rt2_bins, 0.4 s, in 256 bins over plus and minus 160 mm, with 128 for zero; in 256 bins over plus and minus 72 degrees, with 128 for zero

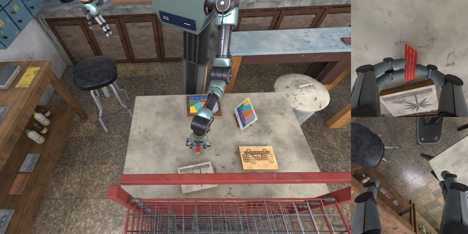R 369 -364 425, 0 0 -100, 0 100 0, 126, tips 0 -75 146, 12 74 147, -12 74 147. L 545 375 40, 0 1 -100, -39 92 1, 17, tips 0 19 130, 12 -15 131, -12 -15 130. Base. Camera 945 533 968, -45 -33 -83, -53 84 -5

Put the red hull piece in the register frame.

0 128 128 128 128 128 128 0 128 128 128 128 128 128 128 128 128 69 107 144 128 128 167 250 128 128 128 128 128 128 128 128 128 128 128 128
